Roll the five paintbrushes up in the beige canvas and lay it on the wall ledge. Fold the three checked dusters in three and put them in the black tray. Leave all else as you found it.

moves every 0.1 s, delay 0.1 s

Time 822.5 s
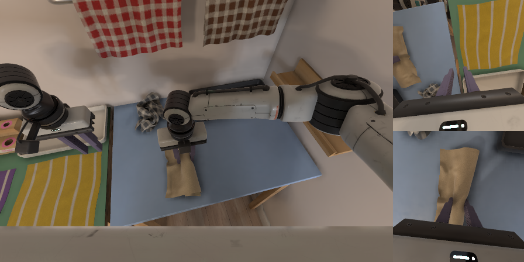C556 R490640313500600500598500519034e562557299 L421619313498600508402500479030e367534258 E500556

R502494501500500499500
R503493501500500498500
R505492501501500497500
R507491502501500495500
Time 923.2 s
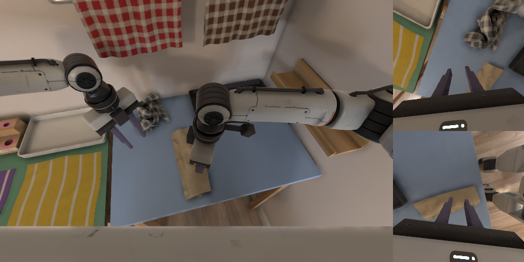C556 R503627303494600499475498403036e582559295 L450624323513599500567492574043e384535282 E500556

R497502495499519499500 L517504506500511501496
R496502495499518499500 L517504506501510501500
R496502494500518499497 L517503506501510502500
R497502494500519499500 L517503505500510502500
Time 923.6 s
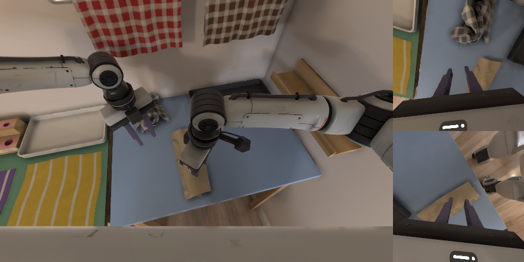C556 R501628300496600501445498416033e579562295 L459626326509600498579494561039e391536288 E500556

R497502495499519499500 L518503506500510502497
R497502495499518499500 L518504506500511501500
R497502494499518499500e494503500 L518504506501511501500
R496502494499518499500 L517504506501510502500
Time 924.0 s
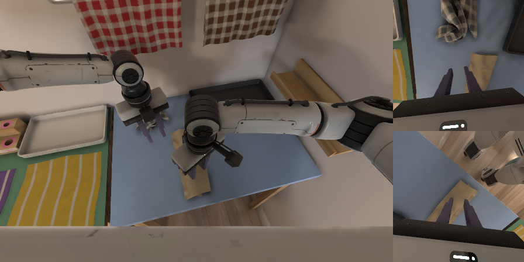C556 R500629298497600501424498436033e577565294 L467628329506600496588496547036e400537294 E500556

R496502495500519499497 L517503506500510502496
R497502495500519499500 L518503506500510501500
R497502494499518499500 L517504506501510501500e521499509
R497502495499516499500 L515504505501509502500e521500508
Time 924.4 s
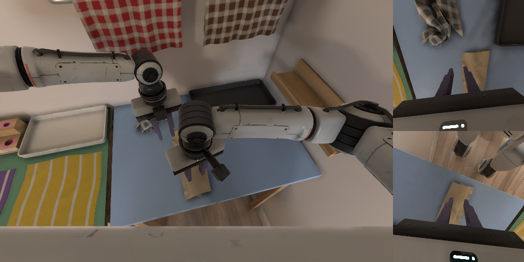C556 R498630295499600500408499460033e574567294 L475629331503600496595498532032e409539298 E500556

R497502496500514499500 L513502505500508502500e518503506
R498501497500510500500 L509502503500506501500e512501504
R499501498500506500500 L506501502501504500500
hold
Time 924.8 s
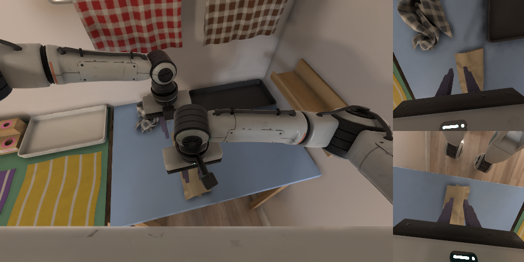C556 R497630294500600500402500478030e572569293 L480631333500600496598501522032e417539301 E500556

L501500500
hold
hold
R499501499 L500501500
R498503498500500500497 L500503501500500500496
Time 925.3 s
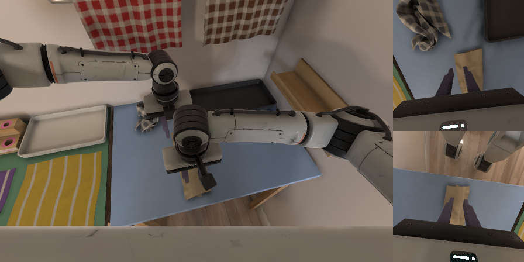C556 R497630293500600500402500479030e572570293 L480630333500600497598500521032e417539301 E500556

R496506497 L500506502
R494508496 L500509502500500500494
R493510495500500500495 L501511502
R493512495500500500496 L500511502500499500497
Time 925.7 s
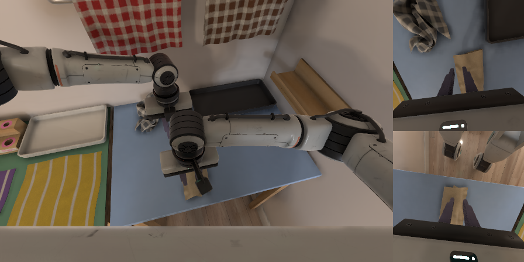C556 R495633292500600500402500479025e570571292 L480634334500600497598500521026e418540301 E500556

R493512495 L500511502
R493510495500500501500 L501511502
R495509497 L501509502
R498508498 L500508501
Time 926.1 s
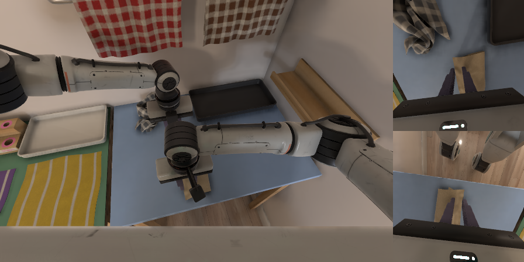C556 R492638290500600500402500479023e567574291 L480638335501600496598500522023e420543301 E500556

R499507499 L500507500
R499506500 L500507500
R500506500 L500506500
R500505500 L500504500
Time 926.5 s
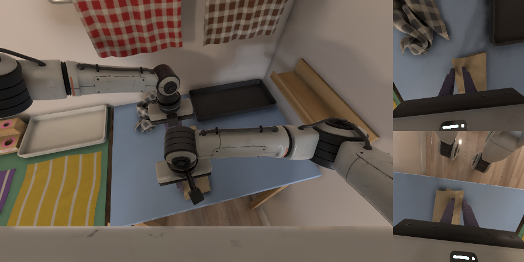C556 R491641290500600500402500479023e567575290 L480642335500600496598500522023e420545301 E500556

R500504500 L500503500
R500504500
R501504500 L500501501
hold
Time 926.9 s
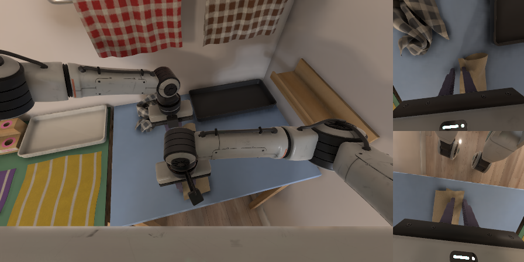C556 R487641289500600500403500477023e562575291 L475642334501600497597500523023e416546299 E500556

hold
L500501500
R501503500 L500502500
L500503500
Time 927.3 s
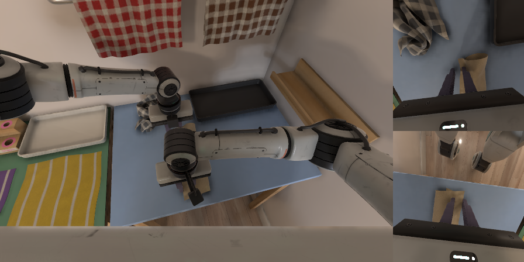C556 R487641289500600500403500477023e562575291 L475642334501600497597500523023e416546299 E500556

L500503500
R501502500 L500504500
L500504500
R501503501499500500496 L500504500499500500497
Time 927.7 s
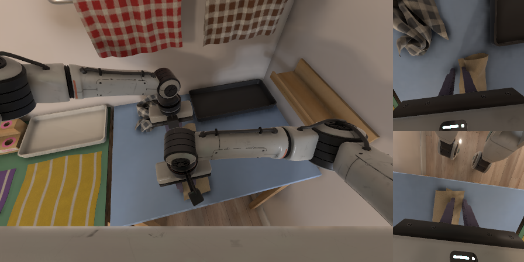C556 R487641289500600500403500477023e562575291 L475643334501600497597500523022e416546299 E500556

hold
hold
hold
R500502500500500500496 L498503499500500500497
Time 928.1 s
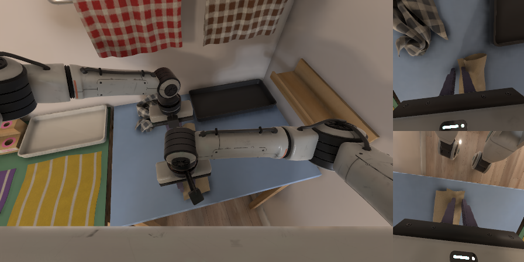C556 R487641289500600500403500477019e562575291 L475643334501600497597500523019e416547299 E500556

hold
R500502500500500500497 L498503499499500501496
R501503500
R501502500499500500487 L498503499499500501487
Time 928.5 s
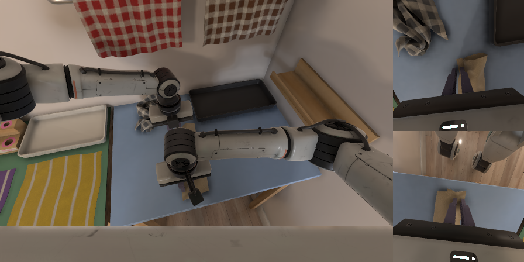C556 R487642289500600500403500477012e562575291 L475643334501600497597500523013e416547299 E500556

hold
R500501501500500500500
R500502501 L499504499500500500500
hold
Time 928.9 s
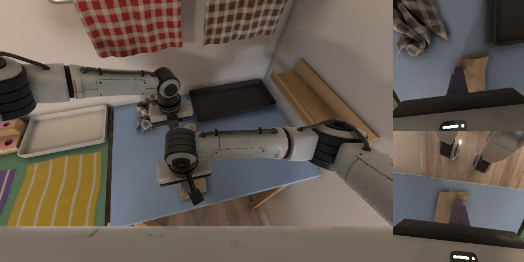C556 R487642289500600500403500477000e562575291 L475643334501600497597500523000e416547299 E500556

R500502500
R500503500
L498503499
hold
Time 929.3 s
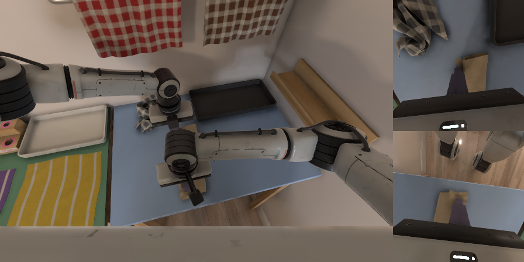C556 R487643289500600500403500477000e562576290 L475643334501600497597499523000e416547299 E500556

hold
hold
hold
hold
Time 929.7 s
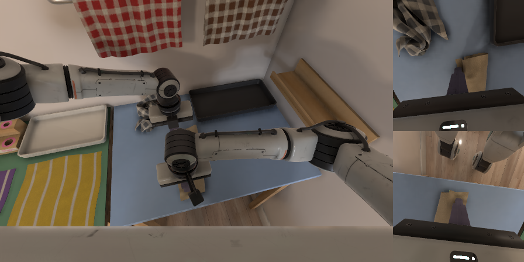C556 R487643288500600500403500477000e562576290 L475643334501600497597499523000e416547299 E500556

R500501501
R500502501
R500503501 L499503499499500501500
hold
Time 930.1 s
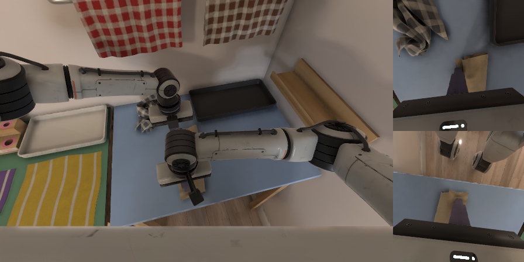C556 R487643289500600500403500477000e562576290 L475643334501600497597499523000e416547299 E500556

hold
R499503501
hold
R498503500 L497503499
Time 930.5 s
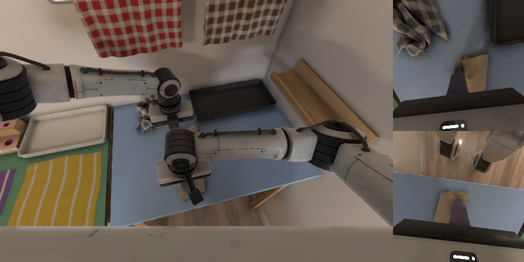C556 R487643289500600500403500477000e562576290 L475643334501600497597500523000e416547299 E500556

R496503499 L494503498
R494502499 L493503498
R494502498 L493503498499500501500
R494502498 L493503498
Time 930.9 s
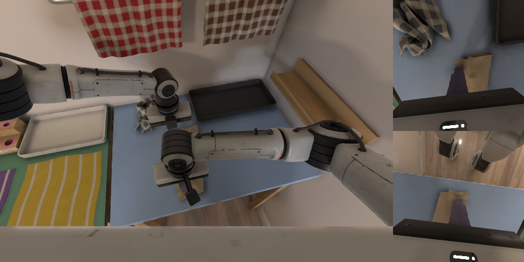C556 R485643289500600500403500477000e560576291 L474643334501600497597500523000e415546299 E500556

R495502498 L493502498
R495502499 L493503498
R494502499 L493503498
R494503498 L493503498
